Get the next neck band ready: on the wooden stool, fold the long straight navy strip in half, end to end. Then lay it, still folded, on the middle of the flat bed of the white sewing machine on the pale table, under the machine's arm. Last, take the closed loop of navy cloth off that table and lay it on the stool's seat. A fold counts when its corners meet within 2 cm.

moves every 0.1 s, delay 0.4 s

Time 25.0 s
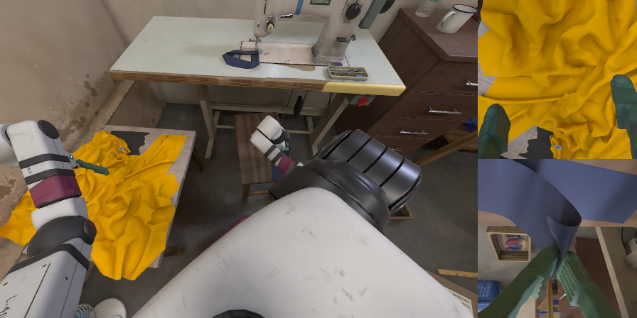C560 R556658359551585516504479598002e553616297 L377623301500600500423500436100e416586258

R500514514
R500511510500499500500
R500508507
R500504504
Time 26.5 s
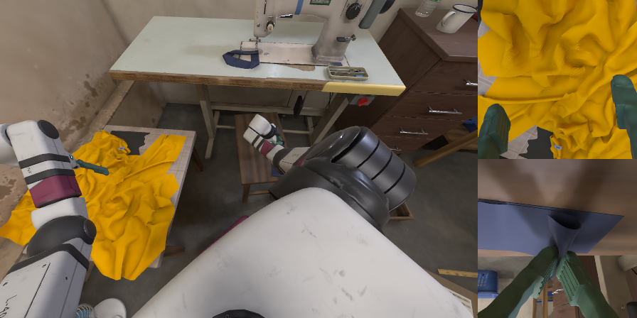C560 R555672377559579514503480598002e538610313 L377623301500600500423500436100e416586258

hold
hold
hold
hold
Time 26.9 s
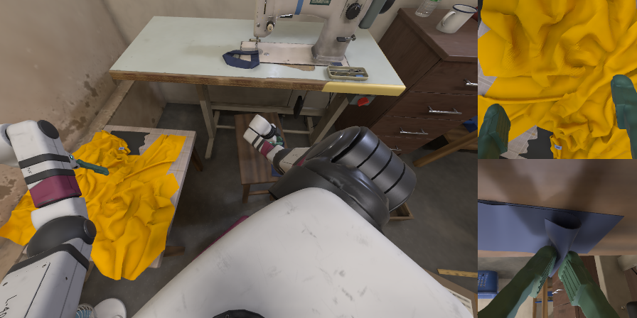C560 R555672377559579515503479598009e538610313 L377623301500600500423500436100e416586258

hold
R500499500499499500500
R499495502494495501500
R500491505489491502500
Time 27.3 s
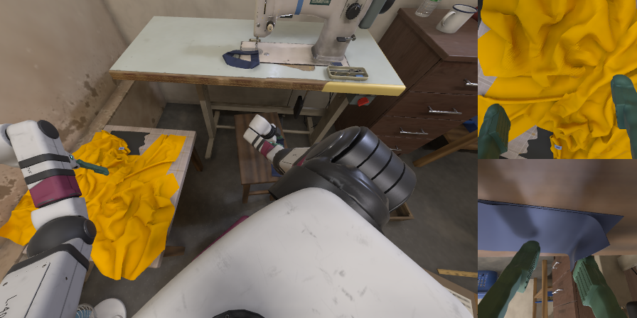C560 R555672377559579515503479598036e538610313 L377623301500600500423500436100e416586258

R500489506487489503500
R500490505488489503500
R500494504492493502500
hold
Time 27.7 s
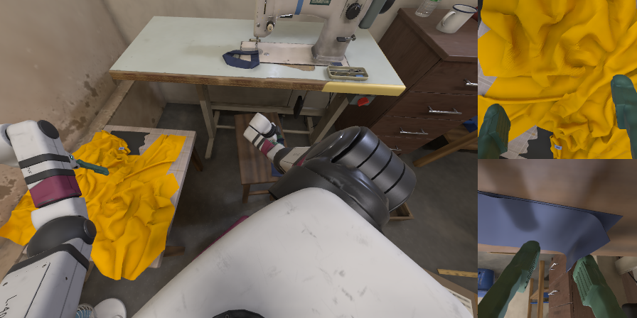C560 R554671377558581513498485599036e538610314 L377623301500600500423500436100e416586258

hold
hold
R501511504500502499500
R502522507500503499500
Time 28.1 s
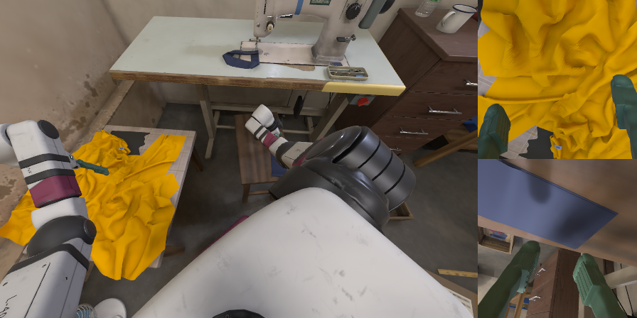C560 R554668379554584508486500599036e540607317 L377623301500600500423500436100e416586258

R501520505
R500513502
R500506500
hold
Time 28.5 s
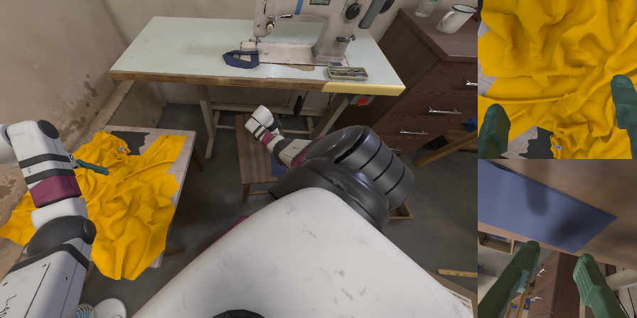C560 R555671381554584506488500599036e537606320 L377623301500600500423500436100e416586258

hold
R500503499500500500490
R500503499500500500490
R500503499500500501490
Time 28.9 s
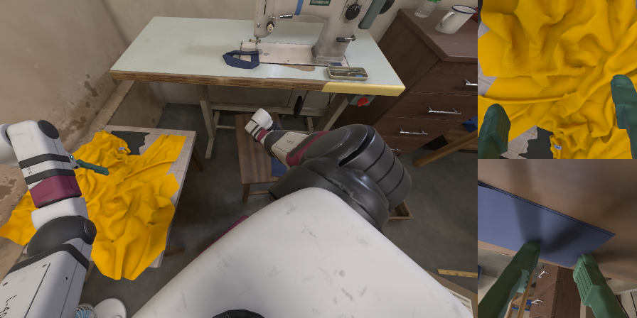C560 R555675382555583506489500599036e530602325 L377623302500600500423500436100e416586258

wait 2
R500503500500500500490
R500503500500500500490
R500503499500500500490
R500502499500500500490
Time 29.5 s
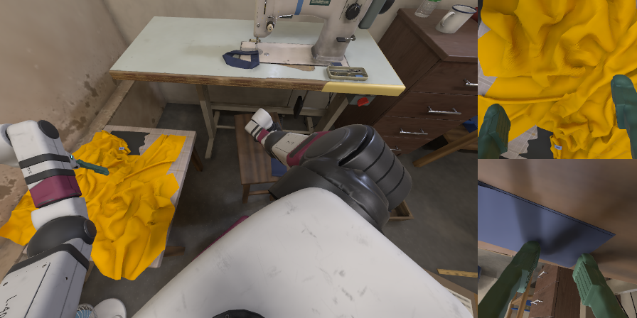C560 R555675382554584506489500599033e531602324 L377623301500600500423500436100e416586258

R500502499500500500493
R501502500500500500495
hold
hold
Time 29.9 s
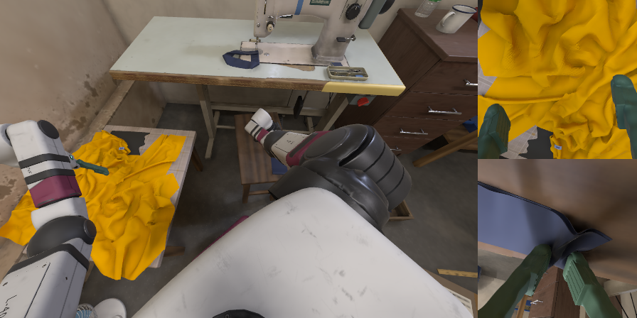C560 R555676382555584506489500599014e530602324 L377623301500600500423500436100e416586258

hold
hold
hold
hold
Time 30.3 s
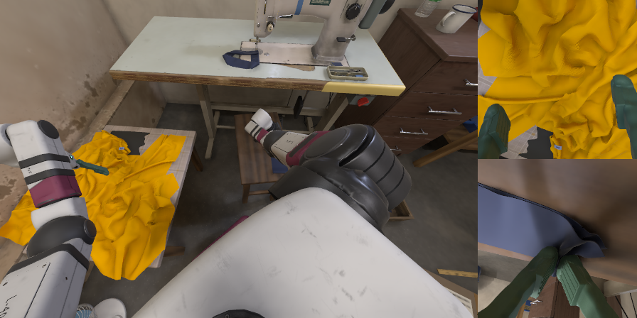C560 R555676382555584506488500599002e530602324 L377623301500600500423500436100e416586258

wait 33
R500500499
R500492495
R500483490
R501477488
R500474486
R500478487
R501489493
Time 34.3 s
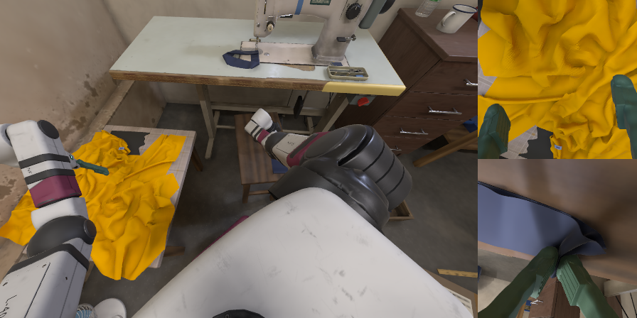C560 R555674381555584506488500599002e533604322 L377623301500600500423500436100e416586258

hold
R500500500
hold
hold
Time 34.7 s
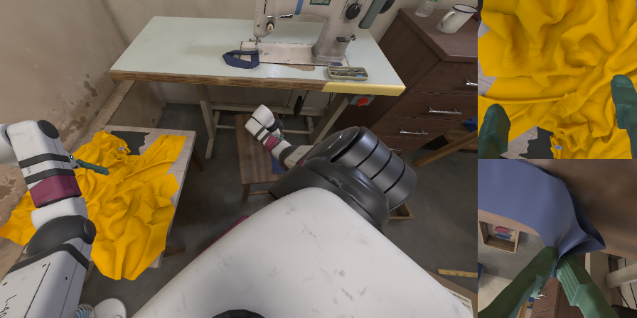C560 R554664375554584507488499599002e543609314 L377623301500600500423500436100e416586258

hold
hold
R498493501500496500500
R497485503501491499500
